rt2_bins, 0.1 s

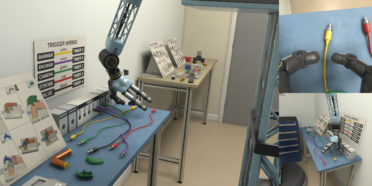R 538 -493 897, -22 -43 -88, -96 24 12, 22, tips 0 -24 158, 30 125 157, 0 22 160, -30 124 157. Camera 48 921 1350, 28 -93 -25, -95 -30 6

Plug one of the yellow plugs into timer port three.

0 128 128 128 128 128 128 218 128 128 128 128 128 128 128 128 128 128 128 128
